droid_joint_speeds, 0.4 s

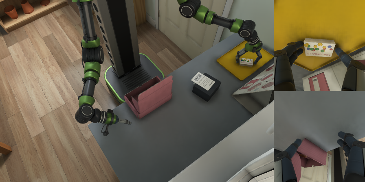R joints 35 21 73 56 -95 110, 549 -390 786, -2 35 -94, -70 -67 -24, 98, tips 0 -58 146, 12 57 147, -12 57 147. L joints 27 28 61 -4 -48 -159, 653 486 744, 12 -13 -98, 74 68 0, 87, tips 0 53 146, 12 -50 146, -12 -52 147. Torso joints 584. Base. Camera 1023 -474 1845, -47 22 -86, 55 83 -9

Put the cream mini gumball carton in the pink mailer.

[0.00, 0.00, 0.00, 0.00, 0.00, 0.00, 0.22, 0.000, 0.000, 0.000, 0.000, 0.000, 0.000, 0.000, 0.000, 0.000, 0.00, 0.00, -0.01, 0.00, 0.01, 0.00, 0.43, 0.000, -0.017, 0.000, 0.000, 0.009, 0.002, 0.000, 0.016, 0.000, 0.000, 0.000, 0.000, 0.000]
